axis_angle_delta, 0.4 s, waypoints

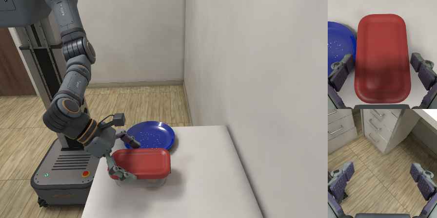R 453 -277 87, 62 47 -63, 70 -70 16, 106. L 549 512 63, 0 68 -73, 100 0 0, 106. Camera 947 600 509, -83 -1 -56, 1 100 -3

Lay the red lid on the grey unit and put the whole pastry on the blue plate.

right position: 0.0 0.0 0.0; rotation: -0.07 -1.00 -0.03 0.1
left position: 0.0 0.1 0.1; rotation: 0.99 -0.08 0.10 0.2; gripper: 8.2
